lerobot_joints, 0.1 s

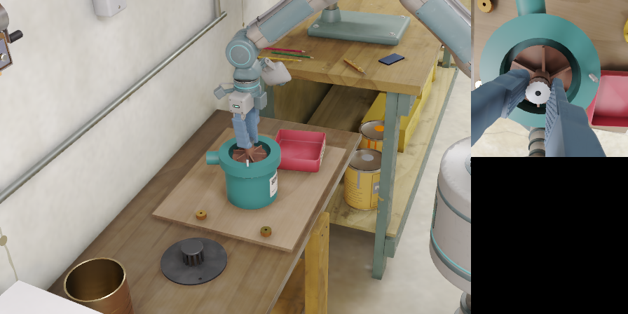R joints -13 40 89 0 52 -168, 624 138 183, -1 0 -100, 3 -100 0, 25. Torso joints 204. Base. Camera -58 1294 1017, 45 -70 -55, -86 -50 -6
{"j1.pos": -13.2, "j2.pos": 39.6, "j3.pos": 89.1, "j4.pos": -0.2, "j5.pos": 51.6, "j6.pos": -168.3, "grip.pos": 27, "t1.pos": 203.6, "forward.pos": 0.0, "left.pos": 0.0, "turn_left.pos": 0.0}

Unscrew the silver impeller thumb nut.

{"j1.pos": -13.1, "j2.pos": 39.3, "j3.pos": 89.4, "j4.pos": -0.2, "j5.pos": 51.6, "j6.pos": -168.5, "grip.pos": 44, "t1.pos": 203.9, "forward.pos": -0.1, "left.pos": -0.1, "turn_left.pos": 0.0}
